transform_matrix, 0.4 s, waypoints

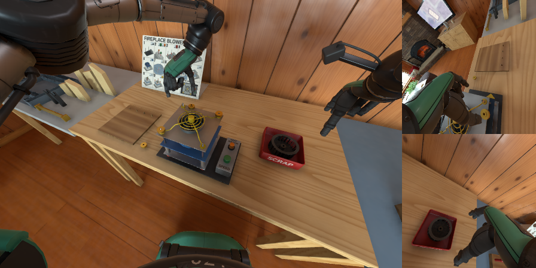R 438 -323 227, 0 0 -100, 82 -57 0, 96, tips 15 -12 123, 23 106 124, 6 106 126, -10 40 66, -22 39 60. L 568 112 221, -1 -5 -100, 36 -93 4, 52, tips 15 -1 125, 15 -91 126, 6 -43 75, -9 -40 66, -21 -39 60. Base. Head 4 41. Camera 143 6 481, 65 5 -75, 7 -100 -1
right matrix: 0.570 0.822 -0.004 0.438 0.822 -0.570 -0.001 -0.323 -0.003 -0.003 -1.000 0.227; gripper: 0.096; thumb: 0.015 -0.012 0.123; index: 0.023 0.106 0.124; middle: 0.006 0.106 0.126; ring: -0.010 0.040 0.066; little: -0.022 0.039 0.060
left matrix: 0.935 0.355 -0.007 0.568 0.354 -0.934 -0.046 0.112 -0.023 0.041 -0.999 0.221; gripper: 0.052; thumb: 0.015 -0.001 0.125; index: 0.015 -0.091 0.126; middle: 0.006 -0.043 0.075; ring: -0.009 -0.040 0.066; little: -0.021 -0.039 0.060
base: 0.000 0.000 0.000
head: 0.070 0.717

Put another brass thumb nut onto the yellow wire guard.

right matrix: 0.570 0.821 -0.003 0.438 0.821 -0.570 -0.002 -0.322 -0.003 -0.002 -1.000 0.228; middle: 0.006 0.107 0.125; little: -0.021 0.039 0.060
left matrix: 0.998 -0.059 -0.039 0.568 -0.063 -0.991 -0.116 0.104 -0.032 0.118 -0.992 0.222; gripper: 0.027; thumb: 0.015 -0.021 0.124; index: 0.015 -0.078 0.125
